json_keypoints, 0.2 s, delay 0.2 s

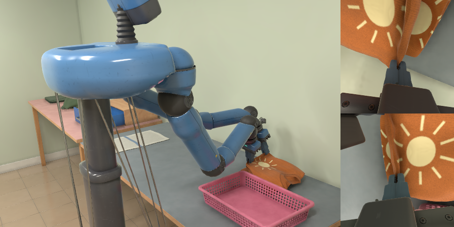R 632 -1 100, 29 24 -93, 15 -97 -20, 4. L 760 19 102, 32 -17 -93, -9 97 -21, 4. Base. Camera -496 -1107 759, 51 82 -25, 84 -54 -6
{"right": {"points": [597.2, -28.8, 211.5, 629.9, 10.9, 102.4, 633.5, -11.9, 97.7]}, "left": {"points": [721.5, 39.4, 213.2, 759.3, 30.9, 99.0, 761.5, 7.1, 104.1]}, "base": [0.0, 0.0, 0.000]}

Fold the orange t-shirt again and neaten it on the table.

{"right": {"points": [599.7, -8.5, 194.1, 627.5, 32.4, 84.0, 631.3, 7.4, 78.7]}, "left": {"points": [721.0, 61.8, 194.6, 756.0, 52.9, 79.5, 758.4, 27.7, 85.0]}, "base": [0.0, 0.1, 0.000]}
